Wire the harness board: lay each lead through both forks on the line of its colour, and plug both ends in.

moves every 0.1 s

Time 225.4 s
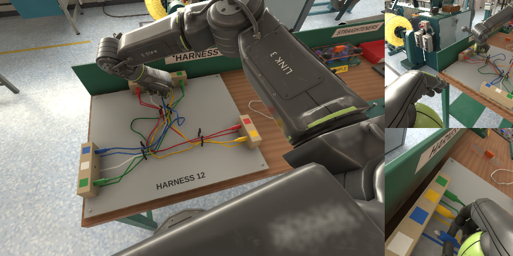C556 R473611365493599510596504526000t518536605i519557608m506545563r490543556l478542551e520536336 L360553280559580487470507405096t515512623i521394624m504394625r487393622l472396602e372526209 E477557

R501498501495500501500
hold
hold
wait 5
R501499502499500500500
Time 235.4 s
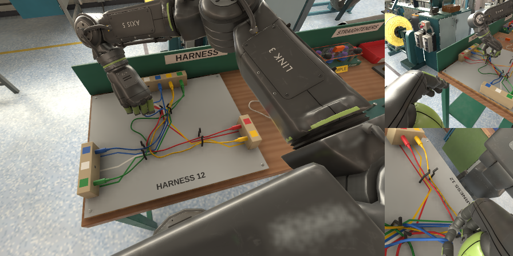C556 R466598336499600500564500423000t518536607i519550608m507545563r490543556l478541551e517532334 L360554280559580487470507405096t515512623i521394624m504394625r487393622l472396602e372526209 E477557

R514503492500487500500
R510503495500491500500
R507501497500495500500
hold
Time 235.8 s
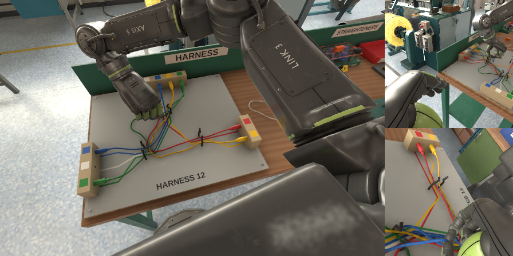C556 R471600333499600500576501435000t518536607i519550608m507545563r490543556l478541551e520531334 L360554280559580487470507405096t515512623i521394624m504394625r487393622l472396602e372526209 E477557

hold
R501499500500500500500
hold
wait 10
R504499499500498500500
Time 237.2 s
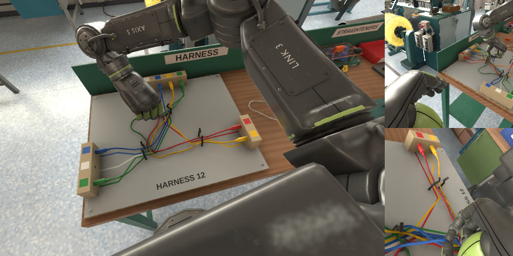C556 R471600333499600500576500435000t518536607i519550608m507545563r490543556l478541551e520531334 L360554280559580487470507405096t515512623i521394624m504394625r487393622l472396602e372526209 E477557

R506500499500497500500
R510502499500495500500
R513503499500492500500
R514504499500491500500
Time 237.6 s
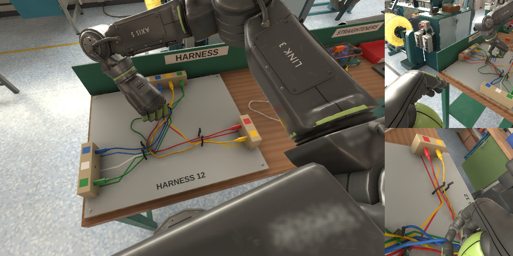C556 R474600333500600500580500440000t518536607i519550608m507545563r490543556l478541551e522530335 L360554280559580487470507405096t515512623i521394624m504394625r487393622l472396602e372526209 E477557

R513505498500492499500
R510505498500495499500
R506504499500497500500
R503501499500498501500
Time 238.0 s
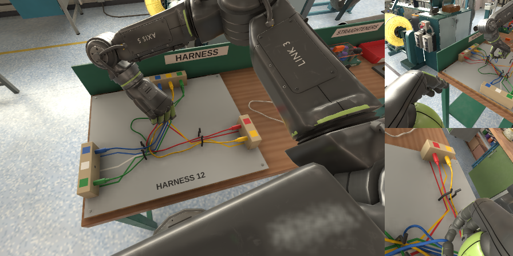C556 R479603332500600500586499449000t518536607i519550608m507545563r490543556l478541551e524531336 L360554280559580487470507405096t515512623i521394624m504394625r487393622l472396602e372526209 E477557

hold
hold
hold
R501501500
R501504499
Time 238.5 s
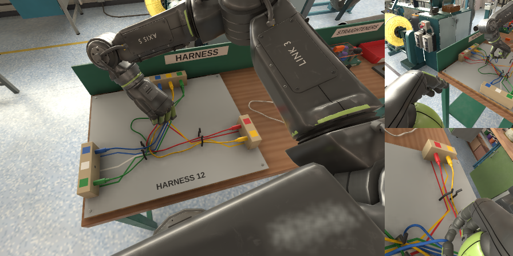C556 R479603332500600499587500450000t518536607i519550608m507545563r490543556l478541551e524531336 L360554280559580487470507405096t515512623i521394624m504394625r487393622l472396602e372526209 E477557

R502507499501500500500
R502509498
R501512498500501500500
R500513498500502500500
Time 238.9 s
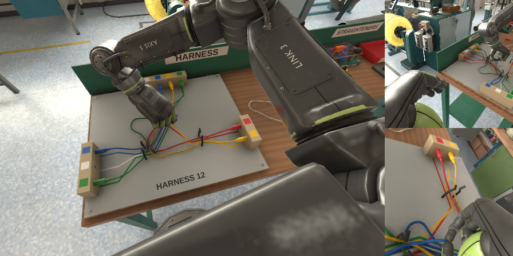C556 R479608332500600500586500449000t518536607i519550608m507545563r490543556l478541551e523533337 L360554281559580487470507405096t515512623i521394624m504394625r487393622l472396602e372526209 E477557

R497512499500503500500
R495510499500505500500
R492507500500508500500
R489505500500511500500
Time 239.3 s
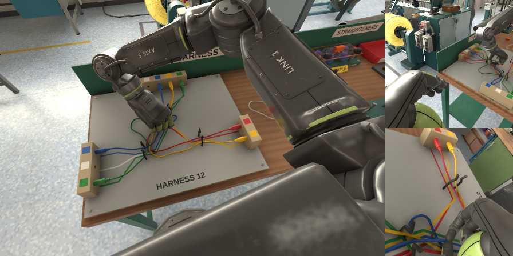C556 R476612332501600500582500443000t518536607i519550608m507545563r490543556l478541551e521537336 L360554281559580487470507405096t515512623i521394624m504394625r487393622l472396602e372526209 E477557

R487504500500513500500
R487503502500515500500
R488502503500515501500
R490502503500513501500
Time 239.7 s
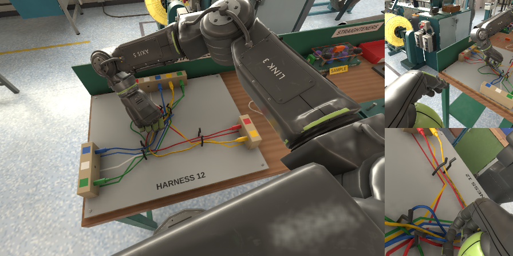C556 R470614332501600500568500426000t518536607i519550608m507545563r490543556l478541551e518541335 L360554281559580487470507405096t515512623i521394624m504394625r487393622l472396602e372526209 E477557

R494501502500509500500
R497500500500506500500
R499500500
hold
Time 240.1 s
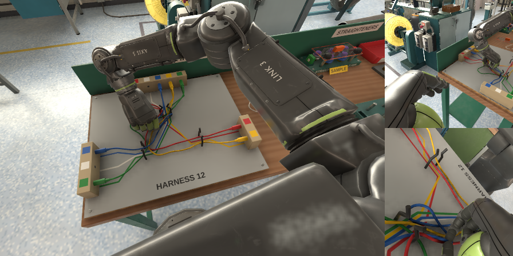C556 R468615333501600500560499420000t518536607i519550608m507545563r490543556l478541551e516542335 L360554280559580487470507405096t515512623i521394624m504394625r487393622l472396602e372526209 E477557

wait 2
Rt500506497i501494496m500500501r500500501
R501498499t499497499i499506499m500498503r500500503l500499501
Rt499489500i497520500m500500506r500498507l501498506
Rt499483501i497524500m500499506r500497508l501498507
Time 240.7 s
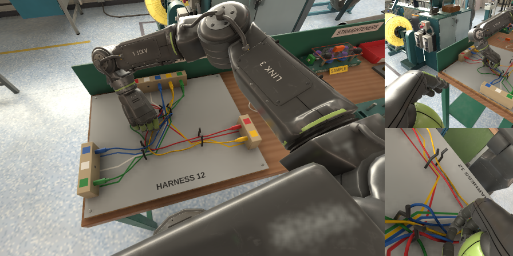C556 R468615333501600500560500420002t517533606i519557607m507544566r490542559l478540553e516542335 L360554280559580487470507405096t515512623i521394624m504394625r487393622l472396602e372526209 E477557

Rt499485502i497522500m500500505r500498506
Ri498515499m499500506r500499503l500500504
Rt500497500i500505500r500500502l500500502
Rt500499499i500498500
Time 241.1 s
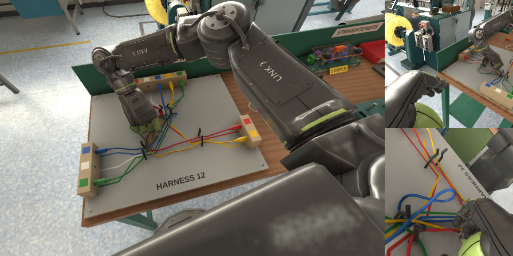C556 R468615333501600500560500420028t516519608i516580607m506544573r490540565l479539559e516542335 L360554280559580487470507405096t515512623i521394624m504394625r487393622l472396602e372526209 E477557

Rm500500501
R502498500
hold
R501497500
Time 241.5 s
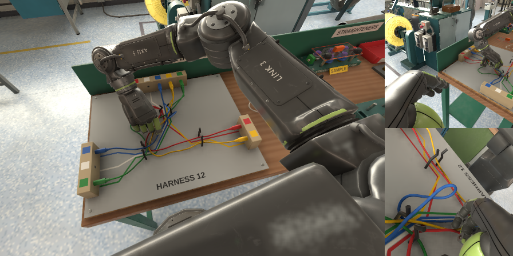C556 R468615333501600500560500420026t516518607i516576607m506544574r490540566l479539560e517542335 L360554280559580487470507405096t515512623i521394624m504394625r487393622l472396602e372526209 E477557

R501497499
R501497499
R502497499
R502497500
